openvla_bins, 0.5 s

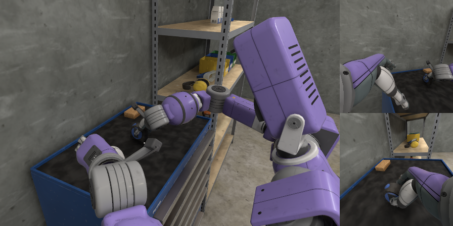R -128 75 953, -60 57 57, 41 -39 83, 27, tips 16 25 124, 20 67 126, 4 67 125, -13 65 122. L -137 98 536, 7 30 95, 82 53 -23, 96, tips 15 12 123, 21 -106 124, 4 -106 125, -13 -107 122. Camera 1497, 3 -90 -44

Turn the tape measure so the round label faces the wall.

128 119 124 128 70 101 31 128 128 128 128 128 128 128 128 128 128 128 128 128 128 128 128 128 128 255 128 128 128 128 128 128 128 128 128 128 128 128
